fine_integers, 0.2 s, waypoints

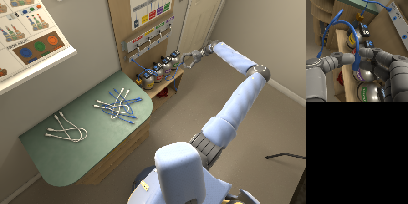R 643 -857 910, 49 63 -60, 86 -26 43, 7, tips 0 -16 158, 15 13 160, -15 14 160. Base. Camera 154 46 1950, 32 -36 -88, -69 -72 5
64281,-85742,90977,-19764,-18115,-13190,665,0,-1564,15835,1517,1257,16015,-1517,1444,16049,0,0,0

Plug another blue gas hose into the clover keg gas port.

65920,-85359,88156,-20820,-17093,-13307,0,0,-65,14935,1517,-43,15315,-1517,44,15349,2,2,1
